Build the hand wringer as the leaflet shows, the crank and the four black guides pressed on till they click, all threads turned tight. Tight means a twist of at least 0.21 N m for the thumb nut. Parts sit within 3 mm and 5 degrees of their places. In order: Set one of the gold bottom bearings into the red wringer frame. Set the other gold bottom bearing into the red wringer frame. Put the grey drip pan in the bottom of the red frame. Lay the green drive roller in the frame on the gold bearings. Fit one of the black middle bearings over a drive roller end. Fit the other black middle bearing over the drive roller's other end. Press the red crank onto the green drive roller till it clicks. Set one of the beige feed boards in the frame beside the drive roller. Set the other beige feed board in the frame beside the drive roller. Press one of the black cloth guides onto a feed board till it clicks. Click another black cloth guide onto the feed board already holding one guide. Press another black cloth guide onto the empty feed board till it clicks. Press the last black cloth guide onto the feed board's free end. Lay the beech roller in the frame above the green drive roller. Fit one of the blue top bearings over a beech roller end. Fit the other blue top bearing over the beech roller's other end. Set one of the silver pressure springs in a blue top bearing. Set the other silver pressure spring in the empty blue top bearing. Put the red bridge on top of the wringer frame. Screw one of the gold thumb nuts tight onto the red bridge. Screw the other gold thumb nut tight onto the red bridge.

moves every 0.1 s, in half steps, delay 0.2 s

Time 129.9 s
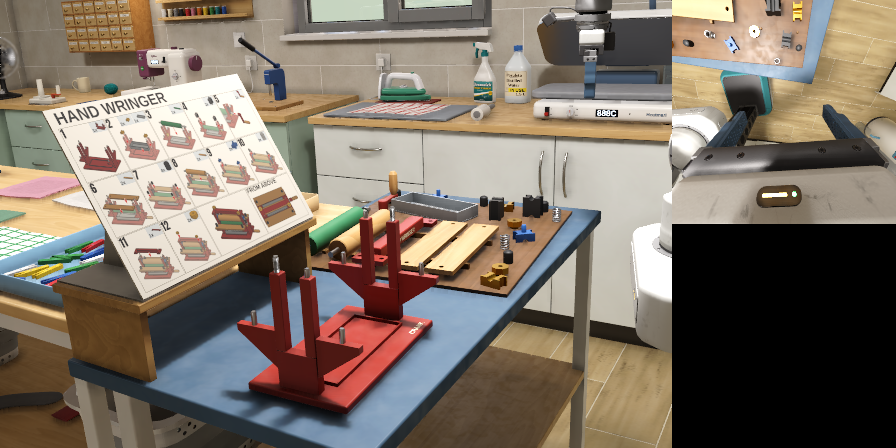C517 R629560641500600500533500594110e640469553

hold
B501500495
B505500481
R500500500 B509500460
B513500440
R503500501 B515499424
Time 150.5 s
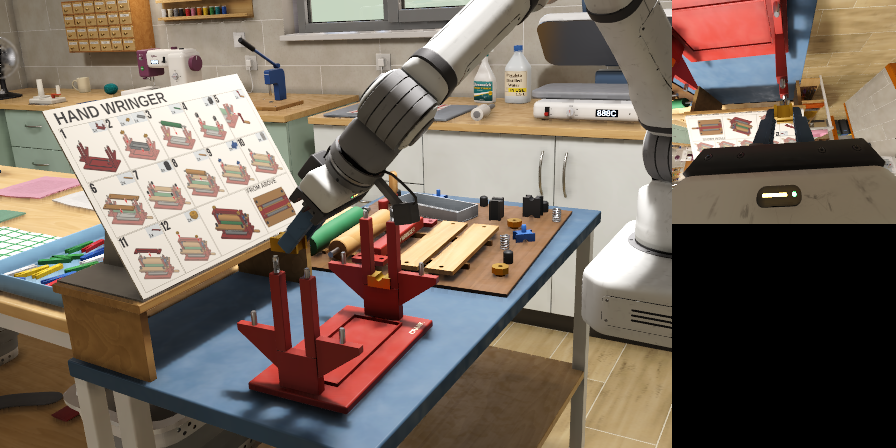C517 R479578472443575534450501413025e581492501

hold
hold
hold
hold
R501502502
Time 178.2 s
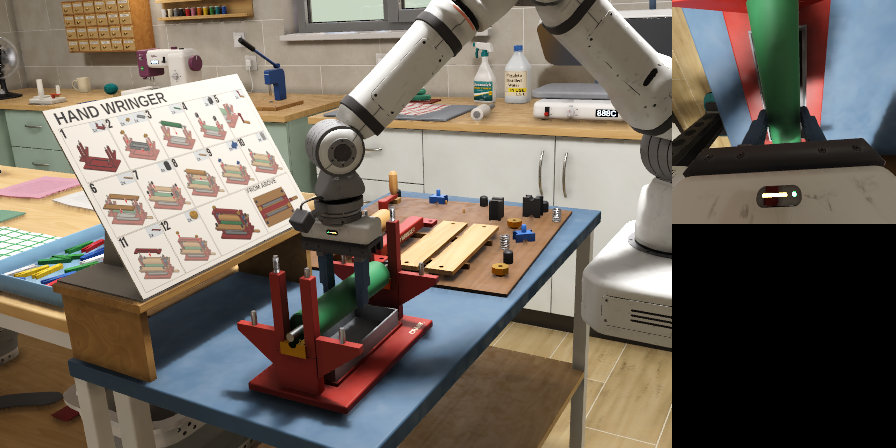C517 R495610501501600502414500550045e567496520

R500506500
hold
hold
hold
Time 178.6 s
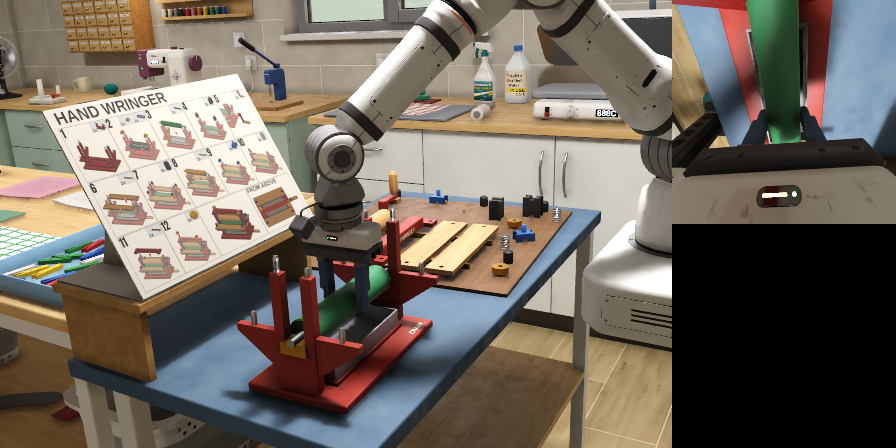C517 R495612502502600503414500550045e566497520

R500502500498500501510
hold
hold
hold
hold
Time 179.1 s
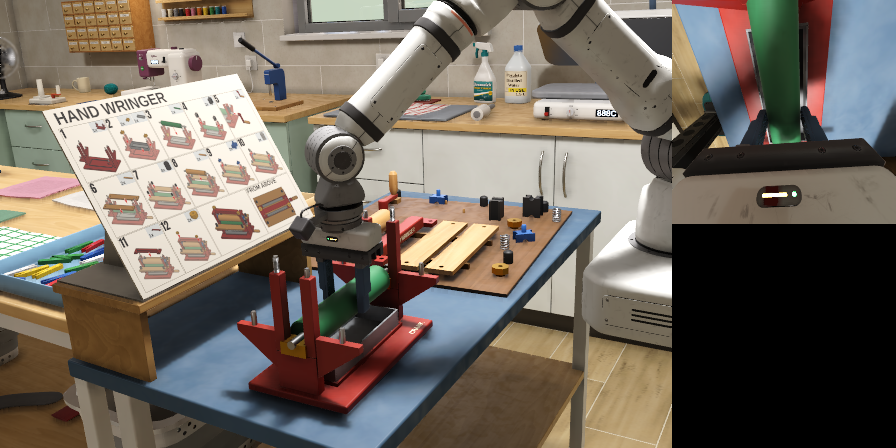C517 R495613502502600503413500550052e566497520

hold
R500472500
R500440500502500499500
R503406505
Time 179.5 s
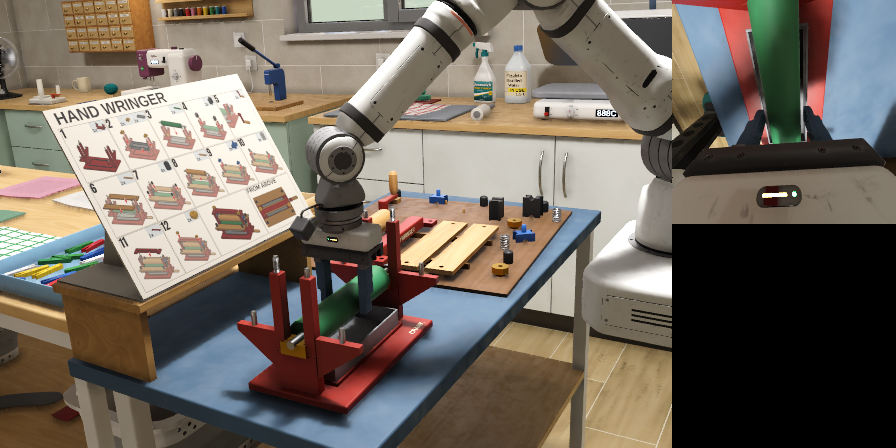C517 R495613502502600503413500550055e566497520

R509390513502500499482
R521384536
R538392561
R554416589501500502500
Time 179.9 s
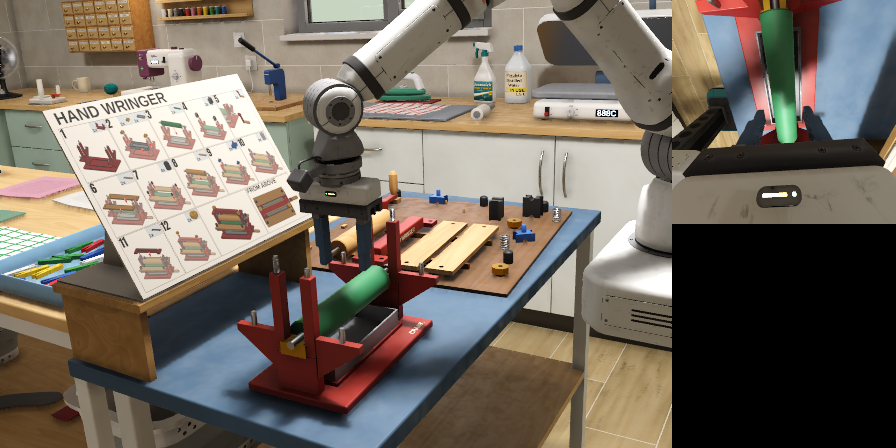C517 R496593503502600504413500550055e573490522

R563444607504500502500
R567470617506500501500
R569486620506498501500
R570496622507498500500
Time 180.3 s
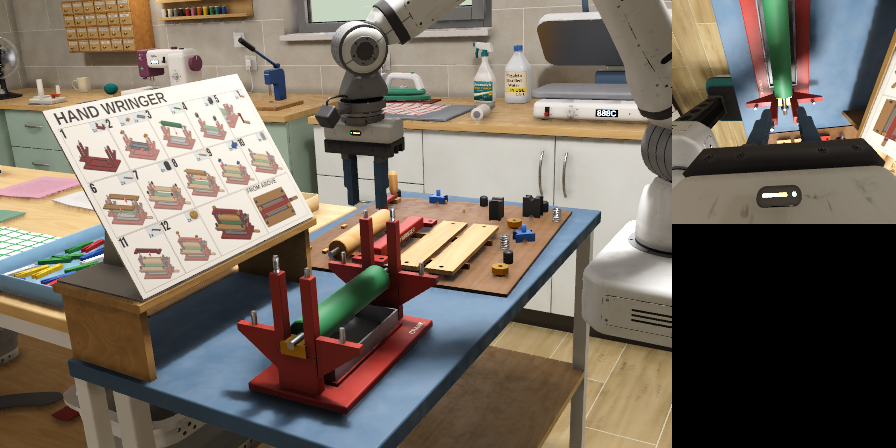C517 R507578522500600505413498550037e588479531

R571498623507498500500
R571500623507498500500
R571504623509498499500
R571508623511498498500
